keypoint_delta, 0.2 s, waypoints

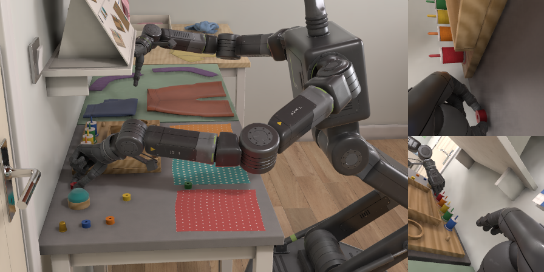R -255 569 1926, -22 82 -53, -32 -57 -75, 96, tips 15 -12 123, 21 106 124, 4 106 125, -13 107 122, -28 104 102. L -329 686 1358, -65 70 -28, 39 0 -92, 6, tips 15 -32 123, 16 -64 124, 7 -43 68, -9 -40 61, -21 -39 54. Base. Camera 1478, 0 38 93, 100 0 0

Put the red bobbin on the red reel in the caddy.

R500500500t500500500 L500492500498500506502500494t501493498i501508498m500500497r500500498l500500499 B500500500
